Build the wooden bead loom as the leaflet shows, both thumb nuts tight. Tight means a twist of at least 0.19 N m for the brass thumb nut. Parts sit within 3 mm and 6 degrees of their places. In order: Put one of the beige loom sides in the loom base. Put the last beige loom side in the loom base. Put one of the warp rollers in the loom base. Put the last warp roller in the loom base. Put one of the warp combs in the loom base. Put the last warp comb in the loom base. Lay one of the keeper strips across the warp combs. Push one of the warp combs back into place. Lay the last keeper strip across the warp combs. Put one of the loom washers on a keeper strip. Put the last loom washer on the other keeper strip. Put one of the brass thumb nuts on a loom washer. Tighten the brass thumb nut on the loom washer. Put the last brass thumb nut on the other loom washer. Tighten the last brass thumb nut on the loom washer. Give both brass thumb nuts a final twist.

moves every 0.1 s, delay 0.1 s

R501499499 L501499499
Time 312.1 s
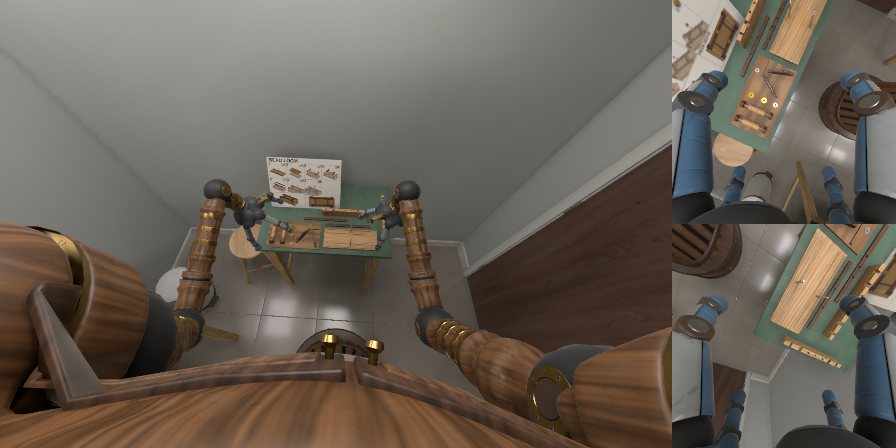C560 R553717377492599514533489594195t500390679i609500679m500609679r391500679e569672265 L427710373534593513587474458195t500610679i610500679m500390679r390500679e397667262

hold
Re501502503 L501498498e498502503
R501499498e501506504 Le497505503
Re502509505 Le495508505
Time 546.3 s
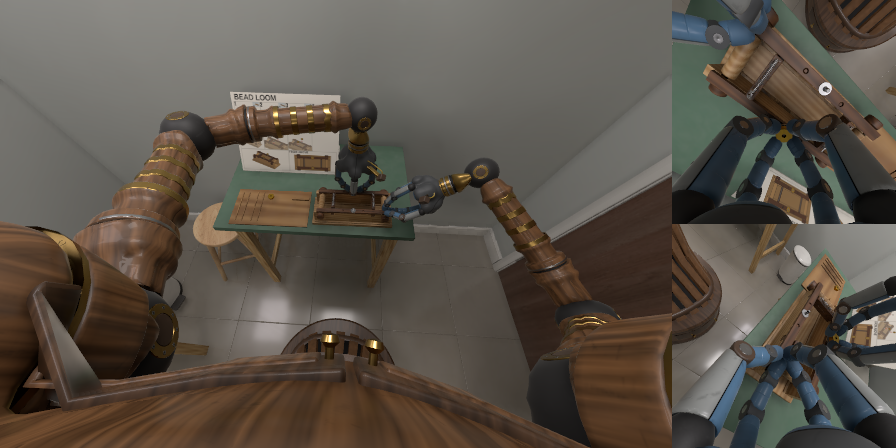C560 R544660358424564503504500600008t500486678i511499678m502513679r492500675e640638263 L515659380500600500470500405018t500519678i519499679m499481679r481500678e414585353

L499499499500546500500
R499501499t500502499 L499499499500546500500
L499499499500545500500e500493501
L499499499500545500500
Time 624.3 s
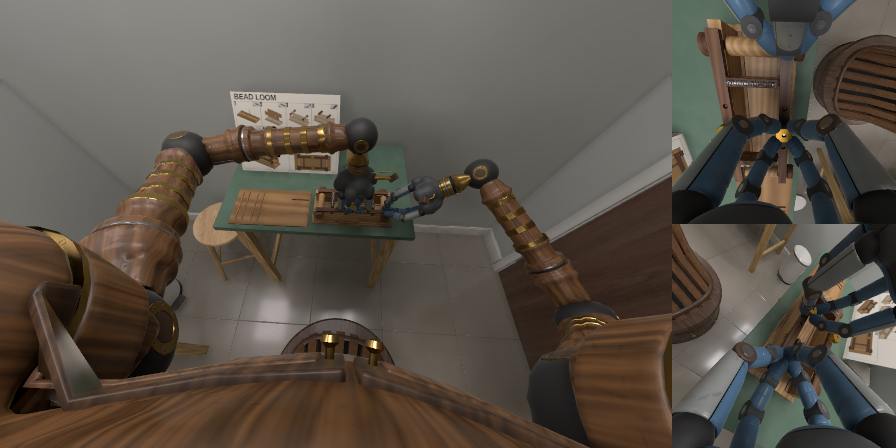C560 R544661358424564503504500600007t500486678i511499678m502513680r494500672e640638263 L513659359500600499555500417019t500519678i519500678m500481678r481500678e410593350

L499499499500548500500e500488503
L499499499500547500500
L499499499500547500500e500487503
L499499499500548499500
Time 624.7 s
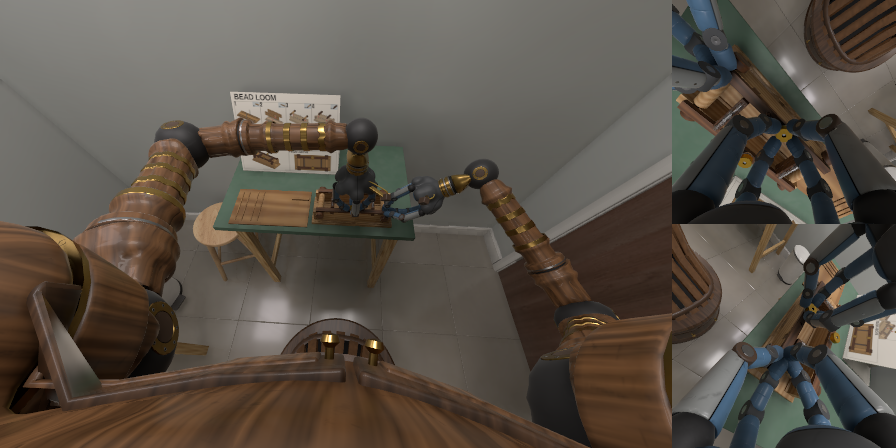C560 R544661358424564503504500600007t500486678i511499678m502513680r494500671e640639263 L513659359500600500485500401018t500519678i519500678m500481678r481500678e409588352

L499499499500548499500e500489502
L499499499500548500500
L499499499500548500500e503488503
L499499499500547500500
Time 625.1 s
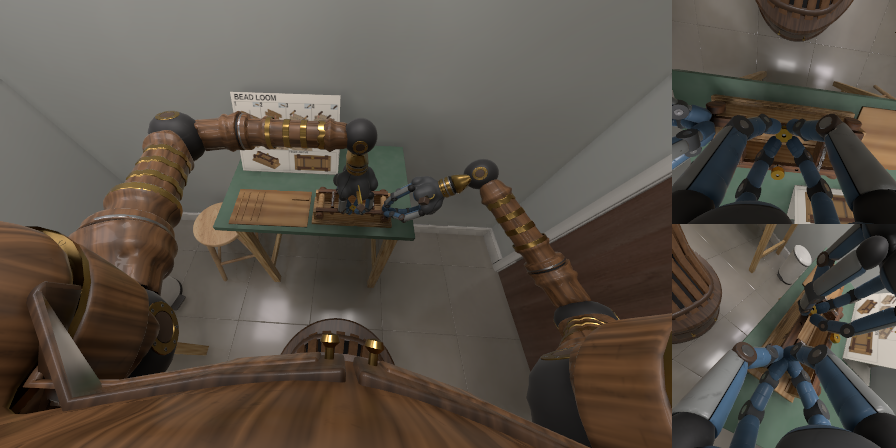C560 R544661358424564503504500600007t500486678i511499678m502513680r494500672e640639263 L513659359500600500422500437018t500519678i519500678m500481678r481500678e410583353

L499499499500547499500
L499499500500548499500e500492501
L499499499500547500500
L499499499500546500500e503490502
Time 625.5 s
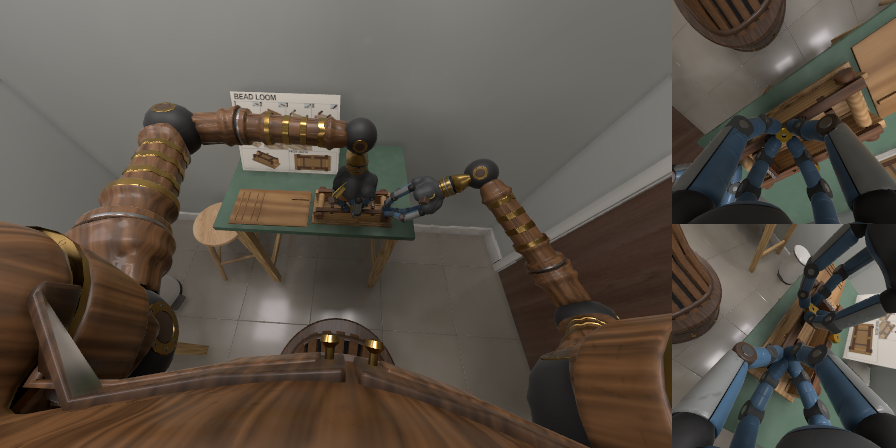C560 R544661358424564503504500600007t500486678i511499678m502513680r494500672e640639263 L513659359500600499400500506018t500519678i519500678m500481678r481500678e410579353

L499499499500546499500
L499499499501546499500
L499499499501545499500e502493501
L499499500500545500500
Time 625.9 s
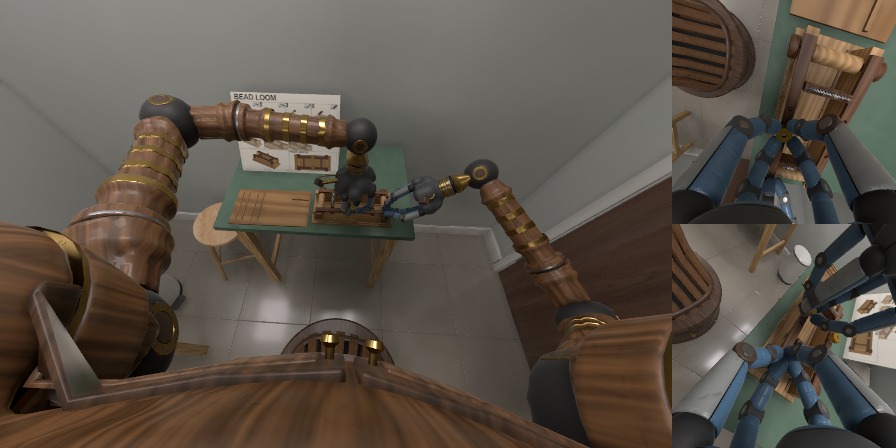C560 R544661358424564503504500600007t500486678i511499678m502513680r494500672e640639263 L513659359500600500428500569018t500519678i519500678m500481678r481500678e410575354

L499499500500546500500e501494501
L499499499500546499500
L499499499500545499500e502492501
L499499499500545500500
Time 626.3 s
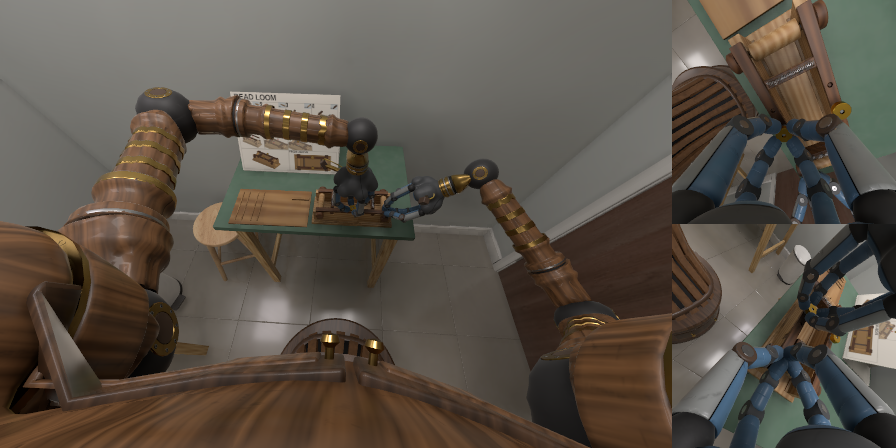C560 R544661358424564503504500600007t500486678i511499678m502513680r494500672e640639263 L513659359500600499490501600018t500519678i519500678m500481678r481500678e410572354

L499499499500546500500
L499499500500546499500e500497500
L499499499500546499500
L499499499500546499500e500495500
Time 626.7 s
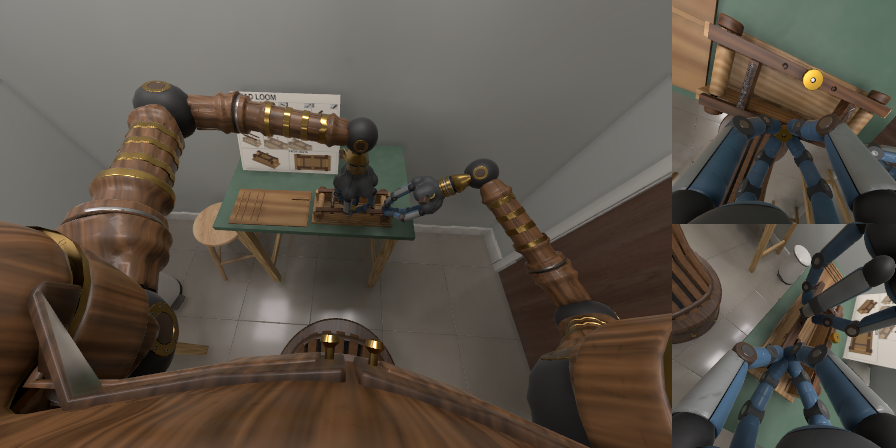C560 R544661358424564503504500600007t500486678i511499678m502513680r494500672e640639263 L513659359500600499557501582018t500519678i519500678m500481678r481500678e411570354

Re498502501 L499499499500545499500i478501486m501522487r521500487
L499499499500543499500e503494501
Rt500503499 L499498499500528500500
R498502499 L500499500500510500500
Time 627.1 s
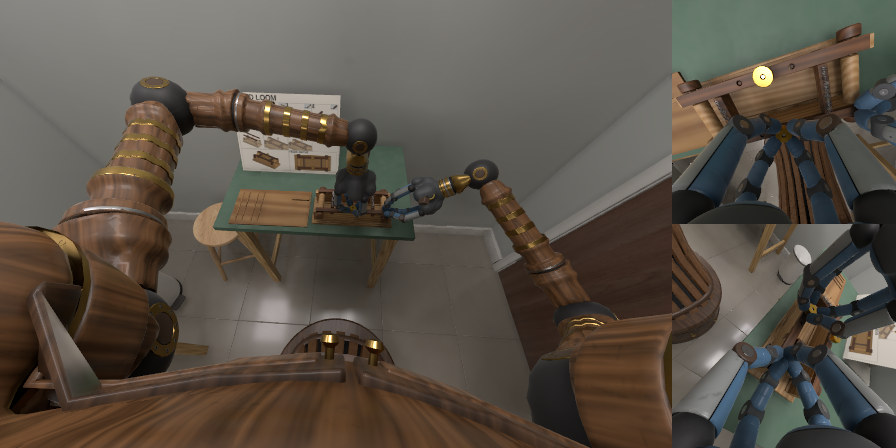C560 R544660358424564504505500600007t500486678i511499678m502513680r495500671e640638263 L513658359500600499595500530018t500519678i519500678m500481678r481499678e412566355

Lt500487492i480500488m500519488r519500489
Lt500490494i483501491m501517491r516500491
R498502499t500503498 Lt500491495i485500492m500514492r514500492
L499499499500498500500t500496498i494500497m500506497r505500497
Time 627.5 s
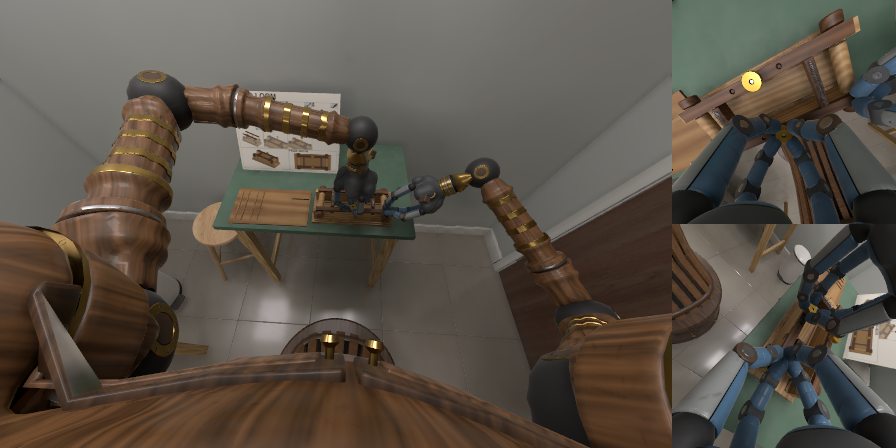C560 R544660358424564504505500600007t500486679i511499678m502513680r494500672e640638263 L513658359500600499596500527019t500519678i519500678m500481678r481499678e412566355

L499499499500495500500t500501500i500500499m500499500r500501500
L499499499500493500500t500501500i501500500r499500500
L499499499500490500500t500502500i501500500m500499500r499500500
L499499499500481500500t500502500i502500500m500498500r498500500
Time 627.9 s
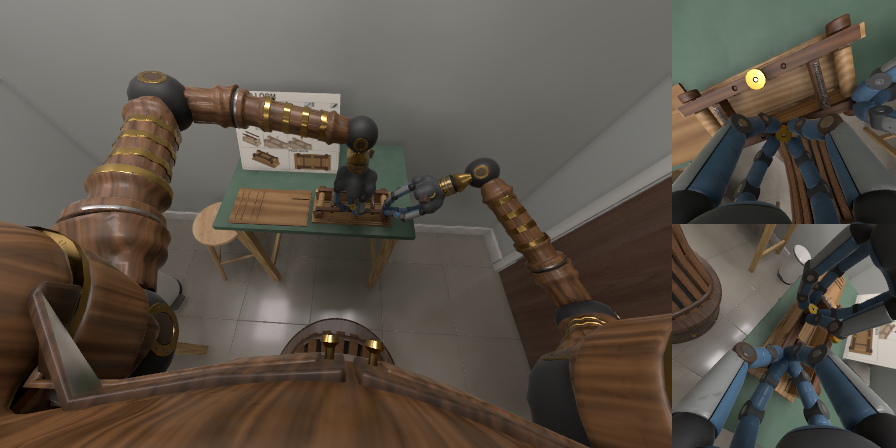C560 R544660358424564503505500600007t500486679i511499678m502513680r494500671e640638263 L513658359500600499593501537023t500521679i521501679m501479679r479499679e411567355

L499499499500472500500t500503500i503500500m499497500r497500500e501504500
L499500499500463500500
L499500500500457500500e501503500
L499500500500455500500t500501500m500499500r498501500
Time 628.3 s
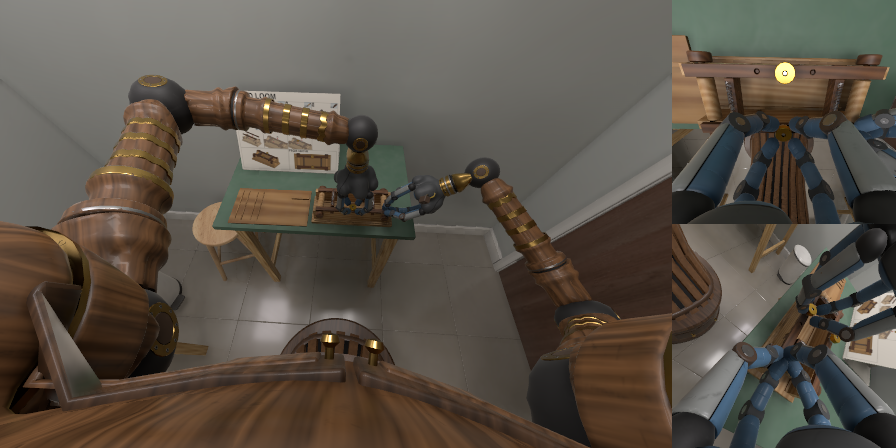C560 R544660358424564504505500600007t500486679i511499678m502513680r494500671e640638263 L513658359500600499560501580029t500524679i524501679m500476679r476499679e411568354

L499499499500454500500i501499500m500499500
L499500499500454501500m500499500e500506500
L499500499500454501500
L500499499500454501500e500505500
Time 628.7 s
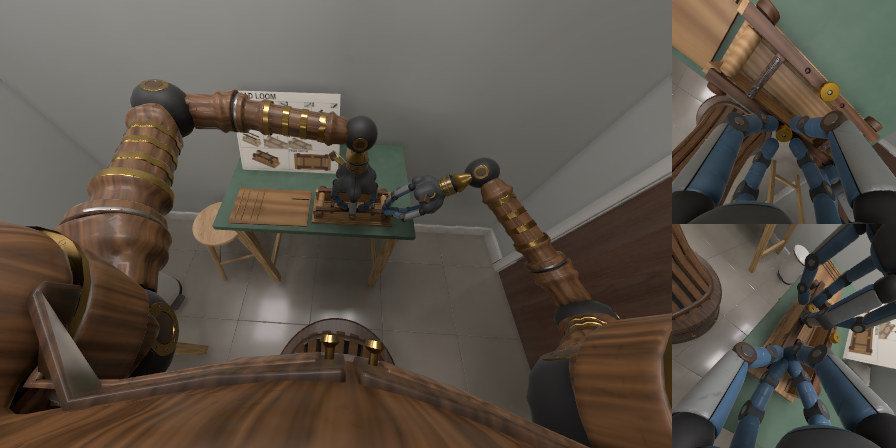C560 R544660358424564503504500600007t500486679i511499678m502513680r494500671e640638263 L513658359500600499494501600030t500525679i525500679m500475679r475500679e411571354

L499499499500454500500
L499499499500454500500t500501500e501504500
L499500499500455500500
L499499500500455501500
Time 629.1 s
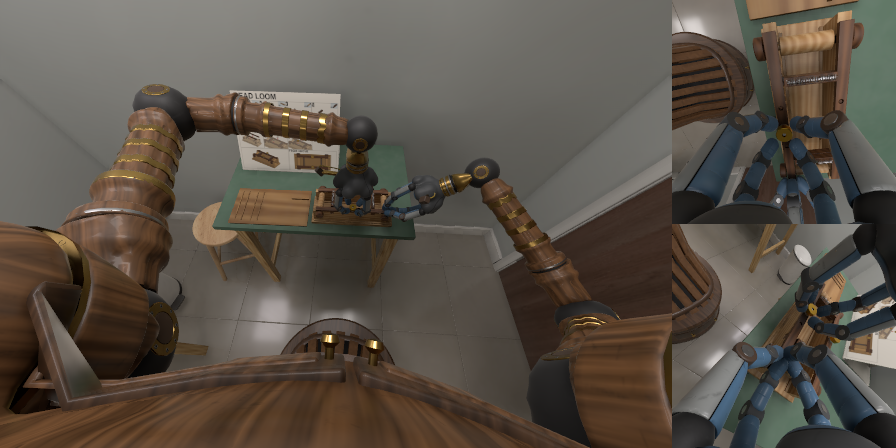C560 R544659358424564504505500600007t500486679i511499678m502513680r494500671e640638263 L514657359501600500430501572031t500526679i525500679m500475679r475500679e410572354

L499500500500454501500e502506500
L499500499500454500500
L499500499500454500500e499508499
L499500499500454500500
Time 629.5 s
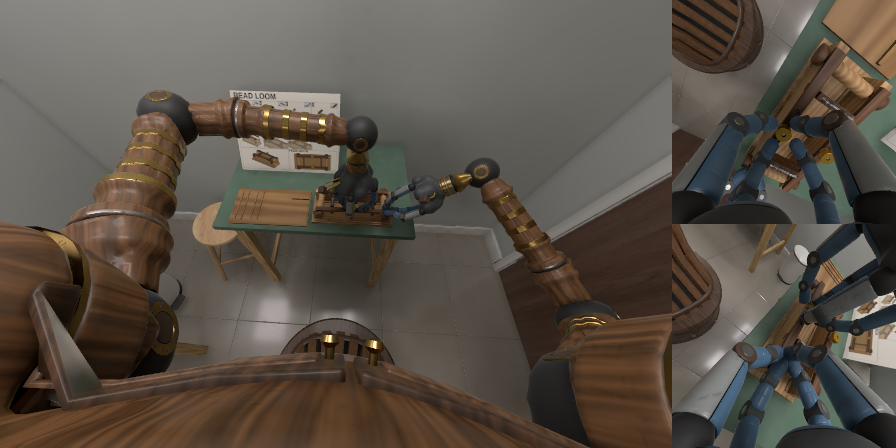C560 R544660358424564503505500600007t500486679i511499678m502513680r494500672e640638263 L513658359500600500400500508031t500526679i525500679m500475679r475500679e410576354

L499499499500454500500e499508499
L499499499500454500500
L499499499500455500500e500508499
L499500499500455500500
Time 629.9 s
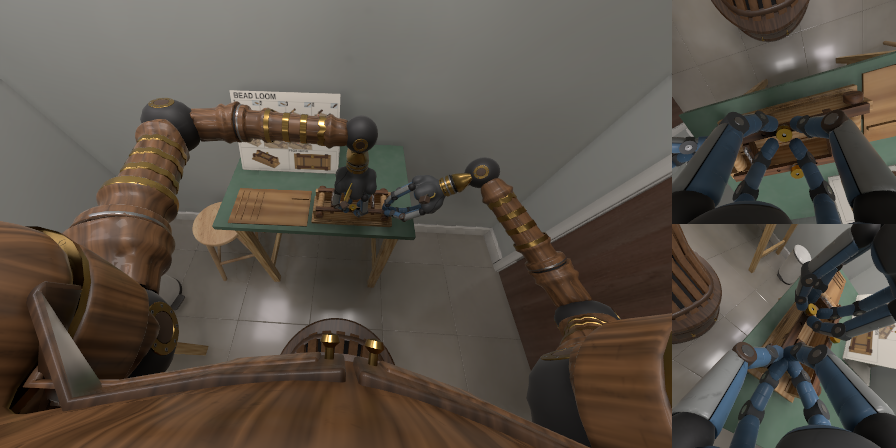C560 R544660358424564503505500600007t500486679i511499678m502513680r494500671e640638263 L513658359500600500419500442031t500526679i525500679m500475679r475500679e409579353

L499500500500454500500e501508499
L499500499499454500500
L499499499499454500500e501508499
L499499500500454500500
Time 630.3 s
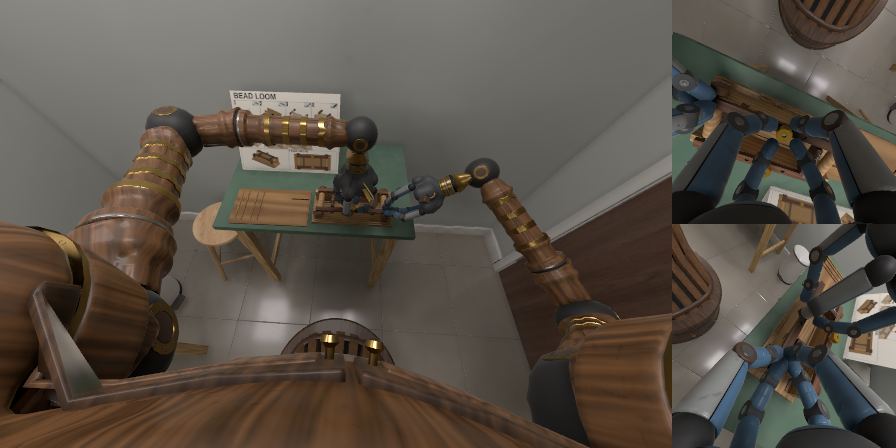C560 R544660358424564504505500600007t500486679i511499678m502513680r494500671e640638263 L513658359500600499477499403031t500526679i525500679m500475679r475500679e409583353

L499499500500454500500
L499500499500454501500e500512498
L499500499500454501500
L499500499500453500500e501510498
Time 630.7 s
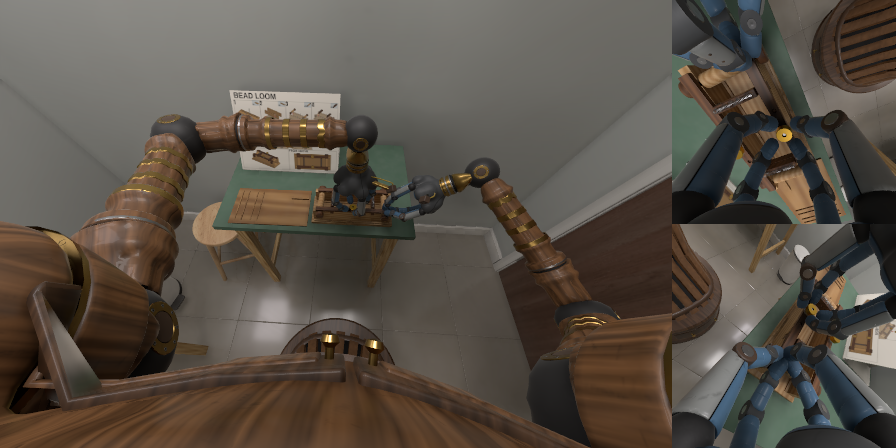C560 R544660358424564503504500600007t500486679i511499678m502513680r494500671e640638263 L513658359500600499546499411031t500526679i525500679m500475679r475500679e410588352

L499500499500452500500
L499499499500452500500e502511498
L499500499500458501500
L499499499501477500500
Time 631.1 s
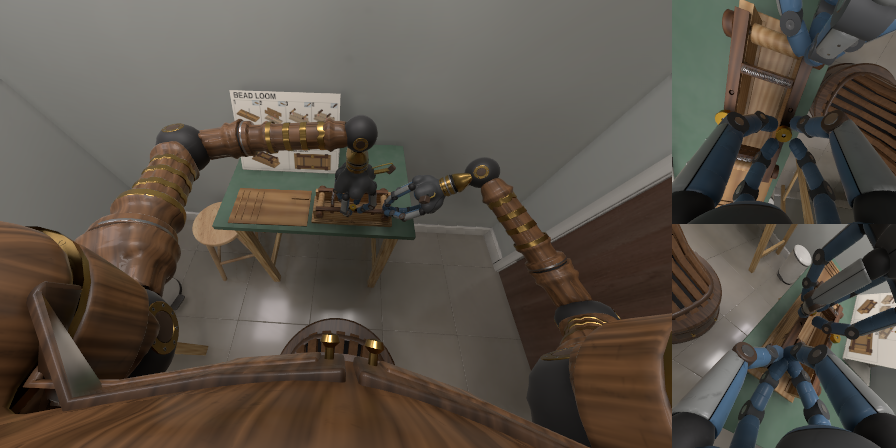C560 R544659358424564504505500600007t500486679i511499678m502513680r494500671e640638263 L513658359500600499593500463031t500526679i525500679m500475679r475500679e410592351

L499499499501494500500
L499499499500500500500
hold
Lt500497500i496500500m500504500r504500500
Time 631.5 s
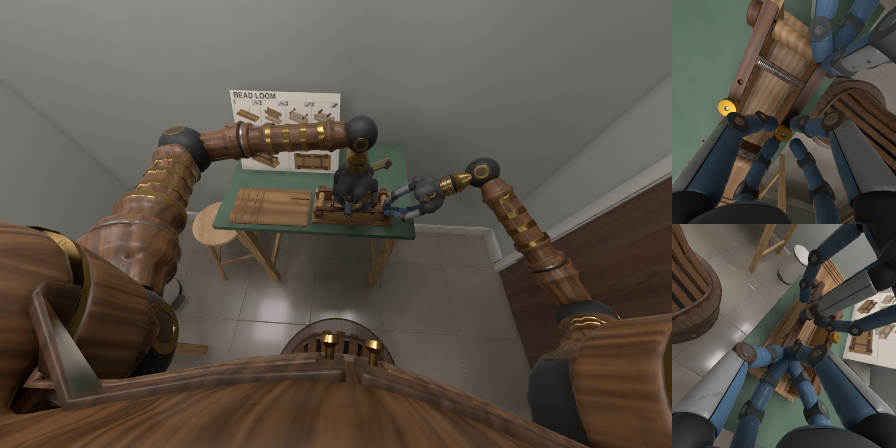C560 R544660358424564504505500600007t500486679i511499678m502513680r494500671e640638263 L513658359500600499595500468031t500526679i525500679m500475679r475500679e410593351

L499500500t500491500i495500500m500505500r505500500
Lt500495500i495500500m500505500r505500500
Lt500495500i495500500m500506500r505500500
Lt500498499i498500499m500502499r502500499
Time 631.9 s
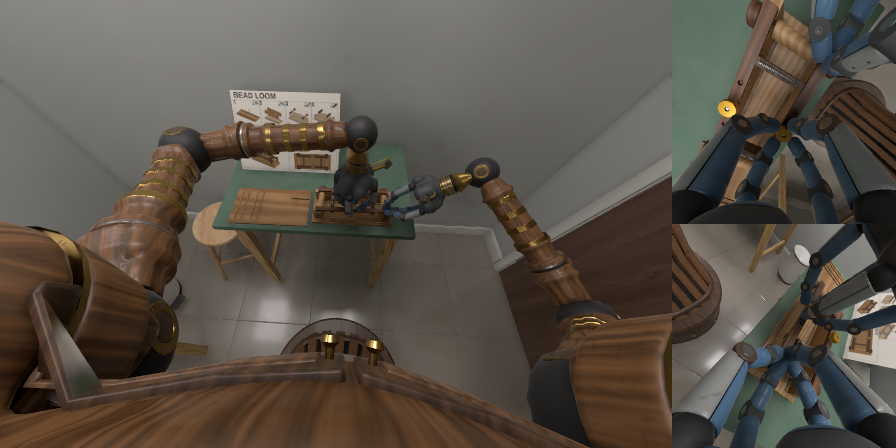C560 R544660358424564504505500600007t500486679i511499678m502513680r494500671e640638263 L513658360500600499595500468021t500520680i521500680m500479680r479500680e410593351

Lt500492496i490500494m500511494r511500494
Rr492500505 L499500499t500486492i482500489m500519488r519500489
Lt500483490i477500486m500524485r523500486
L499499499500506500500t500484491m500523486
L499499499500524500500e500492502
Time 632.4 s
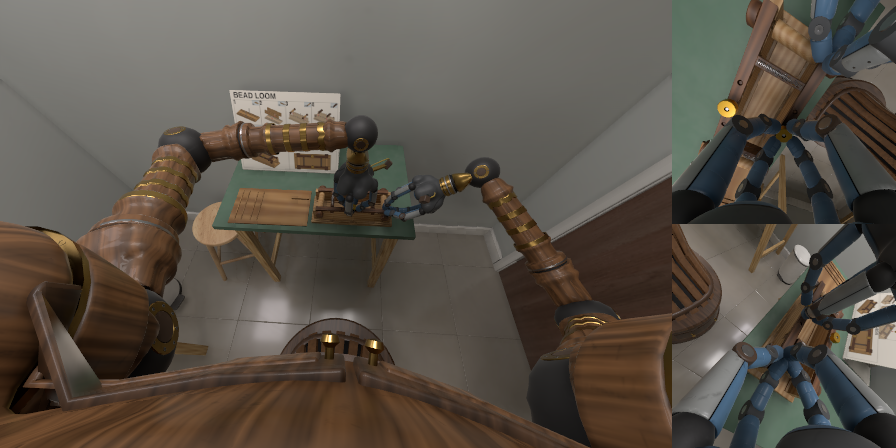C560 R544659358424564503505500600007t500486679i511499678m502513680r494500671e640638263 L513658359500600499594500466018t500519678i519500678m500480678r481500678e410593351

L499499499500540500500i479501487
L499499499500546499500e501487503
L499499499500546499500
Rt500504498 L499499499500546499500
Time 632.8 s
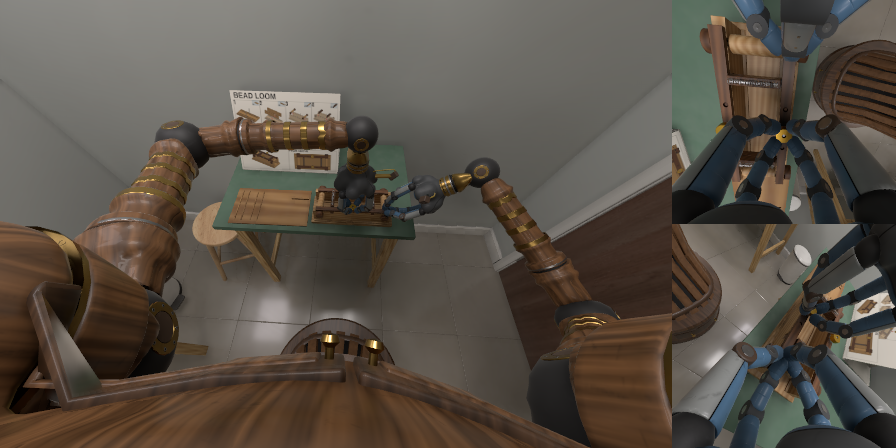C560 R544660358424564503505500600007t500486679i511499678m502513680r494500671e640638263 L513658359500600499559499419018t500519678i519499678m499480678r481500678e409588352

L499499499500547499500e500489502
L499499500500547500500
L499498500501547500500
L499498500500546499500e501489502
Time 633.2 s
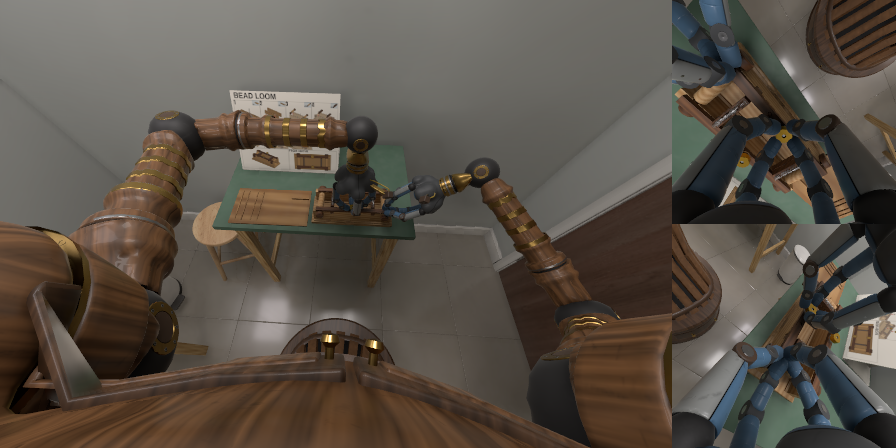C560 R544660358424564504505500600007t500486679i511499678m502513680r494500671e640638263 L513658359500600499491499400018t500519678i519499678m499481678r480500678e410584353

L499499500500546499500i479502488m502522487r522499487
L499499500500547499500
L499498499500547500500e501490502
L499499499500546500500
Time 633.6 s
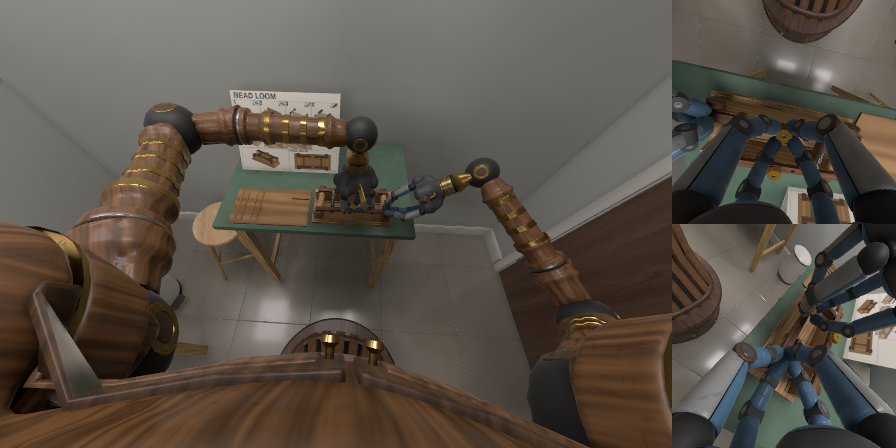C560 R544660358424564504505500600007t500486679i511499678m502513680r494500671e640638263 L513658359500600499427499431018t500519678i519499678m500481678r481500678e410579353

L500499500500546499500e501492501
L499498499500547499500
L499499499501547499500
L500499499501547499500e501493501
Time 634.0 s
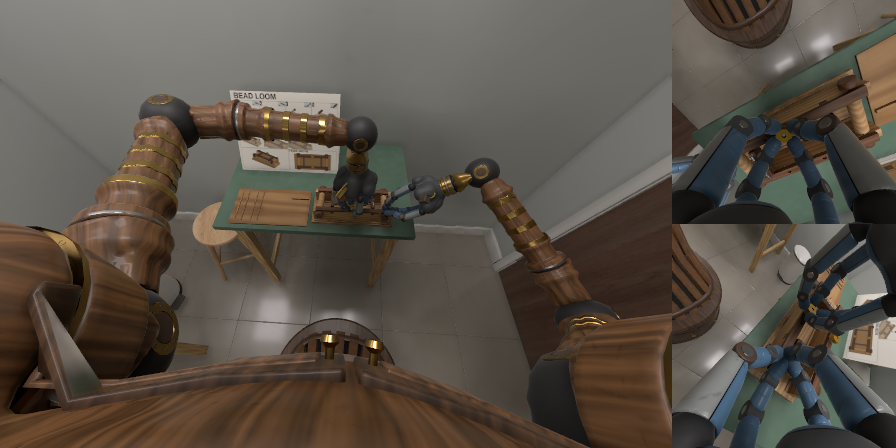C560 R544660358424564503504500600007t500486679i511499678m502513680r494500672e640638263 L513658359500600499400500496018t500519678i519499678m499481678r481500678e410576354

L500498499500544500500
L500498499500539500500
L500499499500535499500i479503488r522498487e502494501
L500499499500535499500
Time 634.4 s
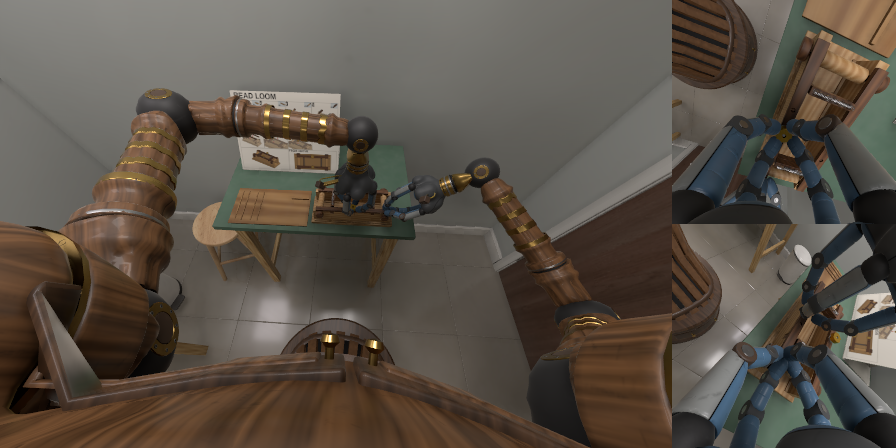C560 R544660358424564503505500600007t500486679i511499678m502513680r494500672e640638263 L513658359500600499418500557018t500519678i519499678m499481678r481501678e410573354

L500498499500535500500
L500499499500535500500
L500499499500535499500i479505488m504522487r522496487e500497500
L500498499500535499500
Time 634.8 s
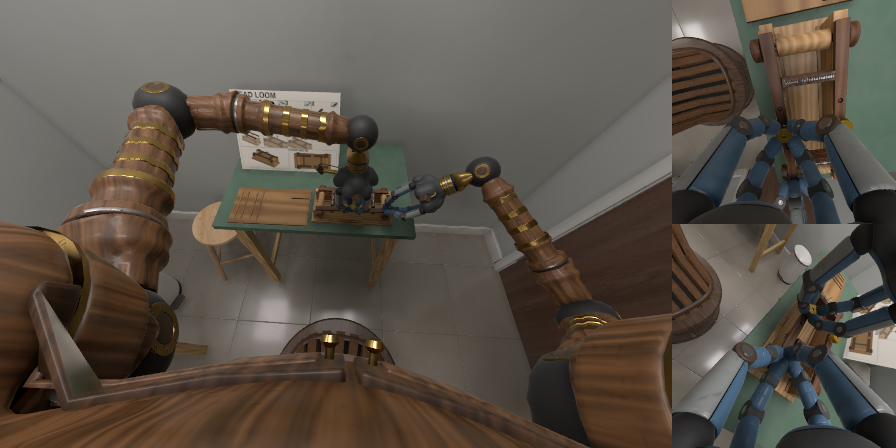C560 R544659358424564503505500600007t500486679i511499678m502513680r495500671e640638263 L513658359500600499458500591018t500519678i519498678m498481678r481502678e410570354

L500499499500535500500i479507488m506522487r521494487
L500498499500536500500e502495501
L500498499500536499500
L500499499500535499500i479509487m508522487r521493487
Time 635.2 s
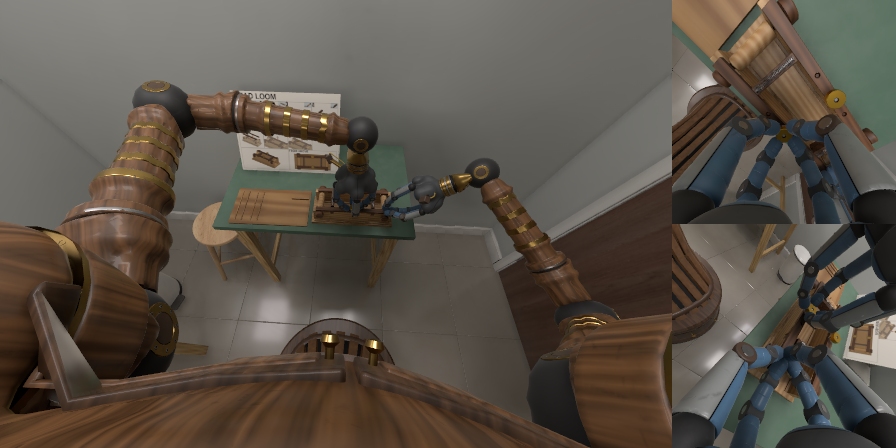C560 R544660358424564503505500600007t500486679i511499678m502513680r495500672e640638263 L513658359500600499511501599018t500519678i519497678m497481678r481503678e411569354

L499498499500529499500i478511487r520491488e500498500
L499498499500520500500i478514487m511522487r519488489
L499499499500514500500
L499499499500512499500i478512486m513522487r519488489
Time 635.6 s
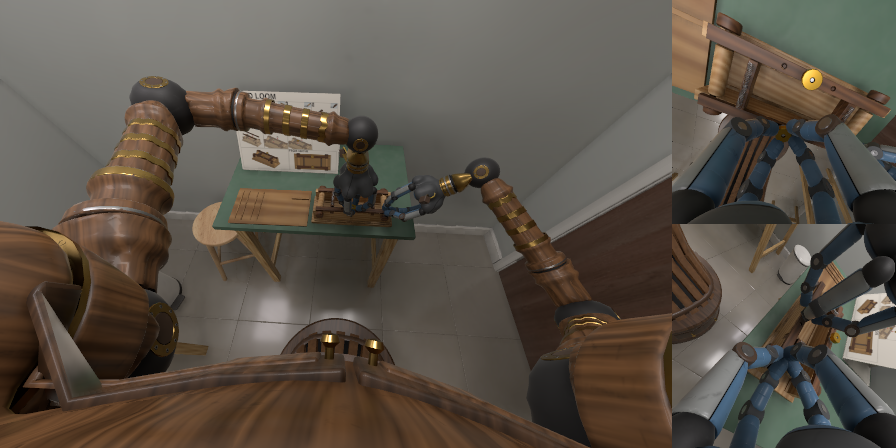C560 R544660358424564503505500600007t500486679i511499678m502513680r494500672e640638263 L514658359500600499547501588018t500519678i520498679m495481678r482501677e411569354

L498499499500512499500
L497499499500513500500i475503484m514522486r517492489
L497499500500519500500i477495487m514522486r515498491e500496500
Re499501501 L497499500501528500500t499487492i482486490r511502494
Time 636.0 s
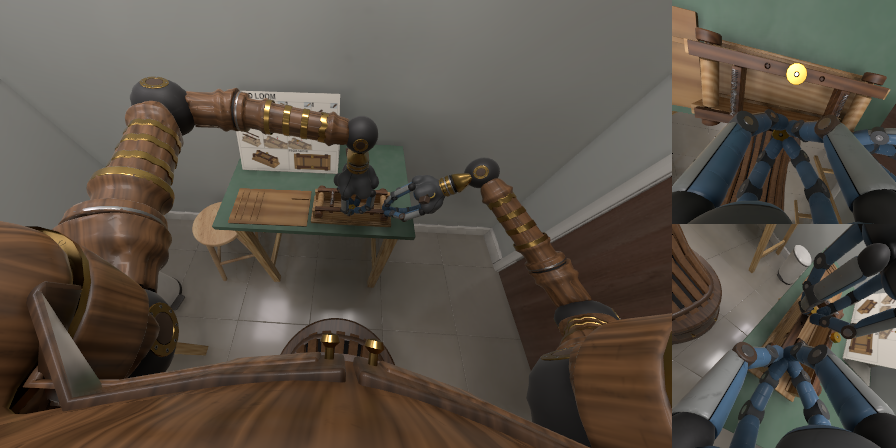C560 R544660358423564503504500600007t500486679i511499678m502513680r494500672e640638263 L514658359500600499563501577016t500516677i516514675m498480679r487494675e411568354

L497500500501533500500i484484491m510524485r505504498e501495501
R498501499 L497501500500535500500t500494496i488483494m507524485r507505496
L498501501500530500500i486488492m507523485
L498502501500520500500m502522486
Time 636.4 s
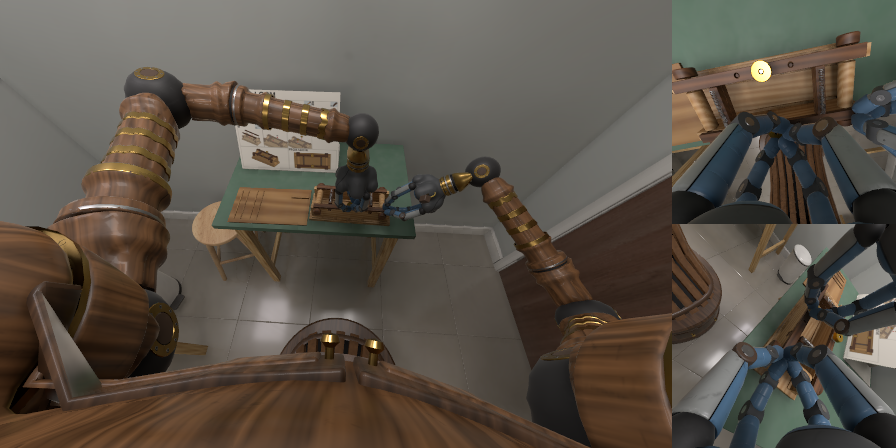C560 R544659358424564504505500600007t500487678i511499678m501513680r493500672e640638264 L514656359500600500592500538009t500510674i513511674m497482678r494496671e411565355

R498502499 L498503501500511500500t500496497i487489493m503519489r504503497
Li486489493r505503497
L499503502500501500500t500494497i485489492m504519489r506503496
Lt500494496i484489491m504520488
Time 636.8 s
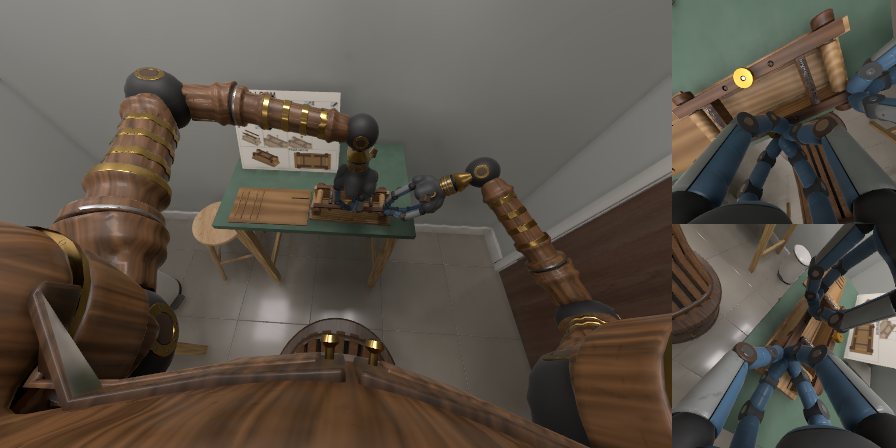C560 R544659358423564504505500600007t500487678i511499678m501513680r493500672e640638264 L514656359500600500597500524008t500510674i514511674m496483677r494497671e411565355

hold
L499500500500500500500i484490492r507503496
Li485489492
L499500500r506502496
Li486489491
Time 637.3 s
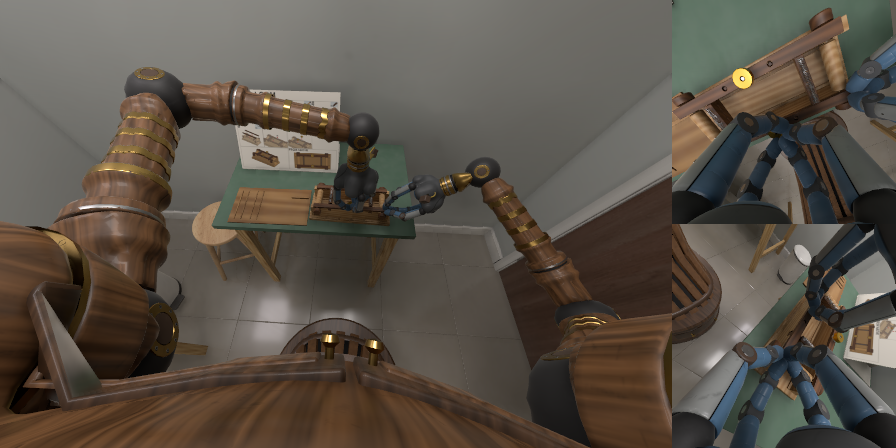C560 R544659358423564504505500600007t500487678i511499678m502513679r493500672e640638263 L514656359500600499597501524007t500510674i514510675m496483677r495497671e412565355

Lt500495496r505501496
Rt500509495i489501493m499487492r501500500 Lt500500499i493489496m505513493r499501500
Rt500515492i480501487m499478486r510500495 Lt500510505i510489505m505496502r485501509
R498502499t500517490i476501484m498474483r515500492 Lt500507505i506489505r488500509
Rt500513492i481501488m498479487r510500495 Li505489505r490500507
Rt500509495i487500493m498485491r505500499 Lt500500501r498500502
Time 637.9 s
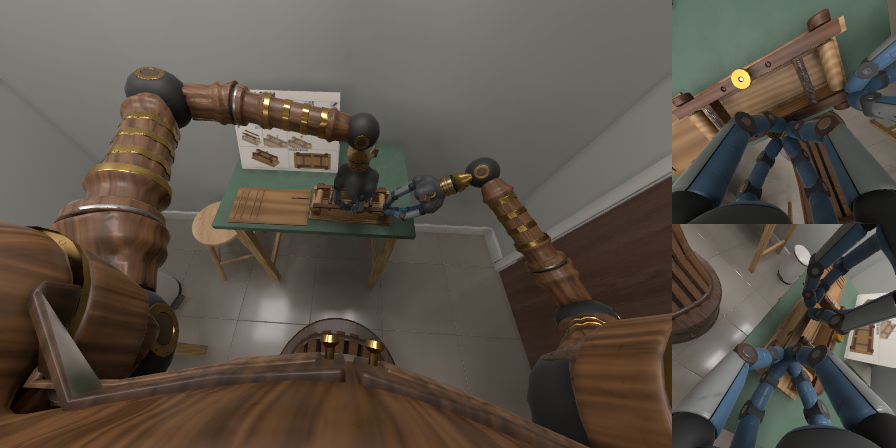C560 R544659358423564504505500600004t500488678i510500677m502512679r495500672e640638263 L514655359500600500597500523019t500518678i517507676m497479679r483498678e412565355

Rt500505497i493500496m498491495r499500502 Lt500501500i505492502m503501500r500501500
Rt500504498i494501497m498492496r498500503 L496502500t500498499i502495500m503505498r504501498
R497497499 L496498500t500501499i504496500m503502498r500501498
R497494499 L496494500500498500500t500506500i508496502m503497500r493501500
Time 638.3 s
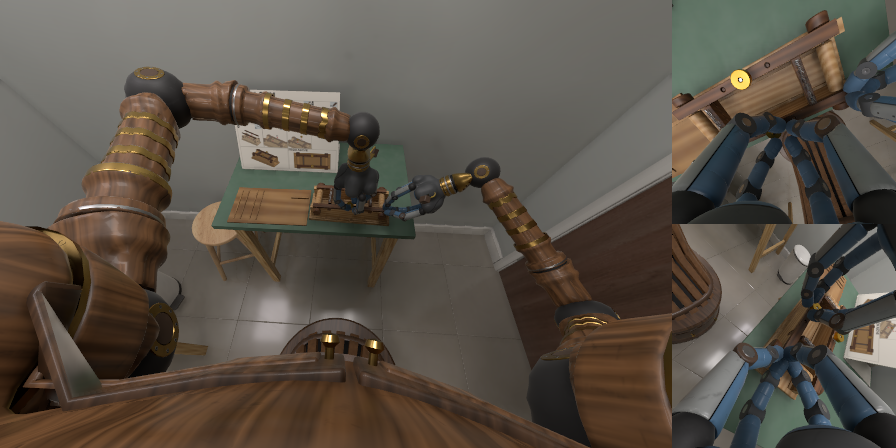C560 R544659358423564504505500600007t500487679i511499678m502513679r494500674e640638263 L514655359500600500597500523017t500517678i518507676m497480678r485499677e411565355

R496493500t500506497i492501496m498490495r501500501 L497493501501493500500t500510501i510496503m503493501r488501502
R496494500t500507496i491501495m499489494r503500499 L497494501501485500500i508495502
R495496499t500502500i501501501m499499500r494500505 L497497501500474500500i504495501e499501500
R496498499 L498499501500480500500i501497500
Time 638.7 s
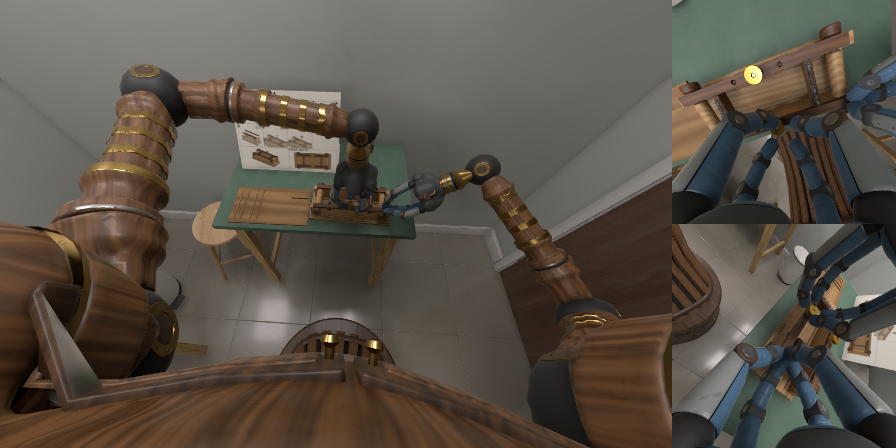C560 R543658358424564503504500600008t500486679i511500679m501514680r494500675e640638264 L513653359500600500589500545033t500527679i527501679m500474679r473499679e410564354

Rm499498499r495500504 L498500500500493500500
hold
Rr497499501 L499499499
R499499499r496499502 L499499499500499500500
R499497499r497499502 L498500500500491500500
